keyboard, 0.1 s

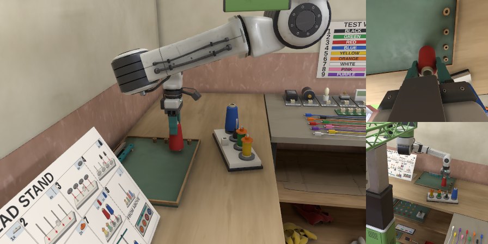R -48 444 1030, 0 100 0, 17 0 98, 45. Base. Camera 548, -2 38 93, 100 4 0

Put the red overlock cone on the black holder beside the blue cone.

> d14 r13 w2 x10
